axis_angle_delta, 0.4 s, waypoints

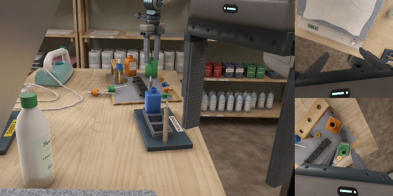R 511 -439 959, 0 0 -100, -66 -75 0, 60. L 444 598 1110, 0 0 -100, 50 -86 0, 128. Base. Camera 545 895 1278, -1 -93 -36, -100 0 3

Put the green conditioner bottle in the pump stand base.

right position: 0.0 0.0 -2.0; rotation: 0.11 -0.37 -0.92 0.3
left position: 0.0 0.0 0.0; rotation: -0.94 0.33 -0.09 0.1
base: 0.0 0.0 0.0
